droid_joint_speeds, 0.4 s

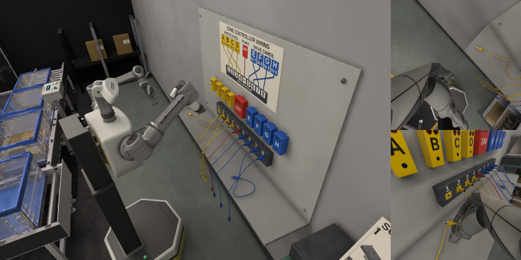R joints 110 10 -102 68 -104 87 -8, 681 103 927, 56 18 -81, 20 -98 -8, 0, tips 18 38 122, 19 59 123, 7 48 68, -12 47 60. L joints 11 86 -5 92 -61 89 -109, 463 408 990, -24 -89 -38, -37 -28 89, 104, tips 9 10 133, 25 -112 135, 6 -113 135, -11 -113 131. Torso joints 630. Base. Camera -129 -1095 1856, 42 68 -60, 81 -58 -10

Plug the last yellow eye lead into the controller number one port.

[-0.07, 0.03, -0.01, -0.17, 0.23, 0.34, 0.32, 1.00, 0.000, 0.000, 0.000, 0.000, 0.000, 0.000, 0.000, 0.000, 0.000, 0.000, 0.000, 0.000, 0.00, 0.00, 0.00, 0.00, 0.00, 0.00, 0.00, 0.00, 0.000, 0.000, 0.000, 0.000, 0.000, 0.000, 0.000, 0.000, 0.000, 0.000, 0.000, 0.000, 0.000, 0.000, 0.000, 0.000]
